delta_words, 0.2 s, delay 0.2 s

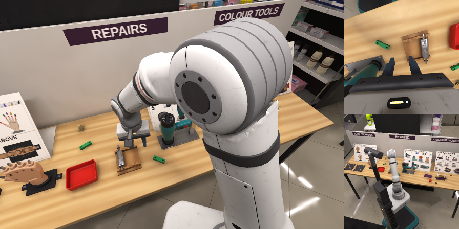R -136 564 353, 1 100 0, -98 1 -17, 39. Base. Camera 669, 0 74 68, 100 0 0

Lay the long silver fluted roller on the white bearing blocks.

R left 85 down 22 near 16 ccw 10 B500500500
